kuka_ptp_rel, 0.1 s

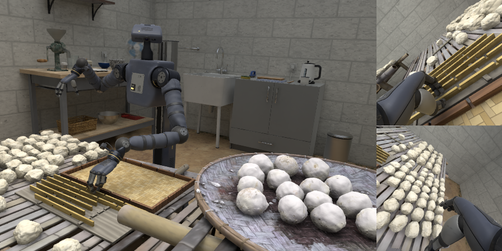R joints -8 65 33 139 68 -94 32, 382 -364 321, 0 0 -100, 100 0 0, 96, tips 15 -12 123, 21 106 124, 4 106 125, -13 107 122, -28 104 102. L joints 12 35 -14 88 10 -46 35, 600 387 38, 24 6 -97, -94 -23 -25, 12, tips 15 -34 124, 23 -60 125, 7 -61 125, -10 -40 66, -21 -39 59. Torso joints 473. Base. Camera 1132 1427 623, -70 -67 -25, -71 71 6

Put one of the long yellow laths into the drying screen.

L: PTP_REL {A1 -0.04, A2 -0.02, A3 0.00, A4 -0.03, A5 -0.04, A6 0.07, A7 0.02}
L: GRIP(11.9)
